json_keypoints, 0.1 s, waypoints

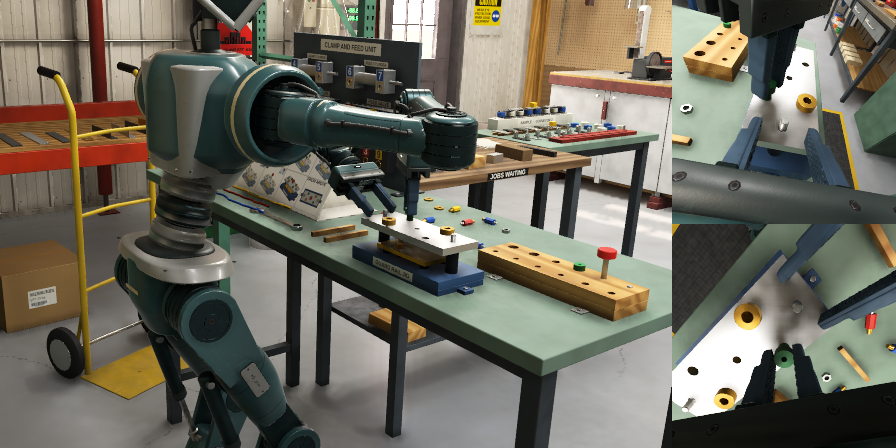R 348 -250 116, 0 0 -100, 50 87 0, 21. L 320 -186 103, -1 -88 -48, -100 1 0, 50. Base. Camera -656 -1355 506, 57 77 -28, 81 -59 3
{"right": {"points": [348.1, -249.6, 235.8, 338.2, -267.4, 115.8, 358.5, -232.1, 115.8]}, "left": {"points": [320.4, -80.7, 160.5, 284.8, -185.5, 102.5, 354.5, -186.0, 102.5]}, "base": [0.0, 0.0, 0.000]}

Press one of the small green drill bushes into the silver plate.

{"right": {"points": [347.6, -248.2, 227.8, 343.3, -258.4, 107.9, 353.3, -241.0, 107.7]}, "left": {"points": [321.8, -81.0, 155.2, 286.4, -184.5, 94.8, 356.1, -184.6, 94.5]}, "base": [0.2, 0.2, 0.000]}
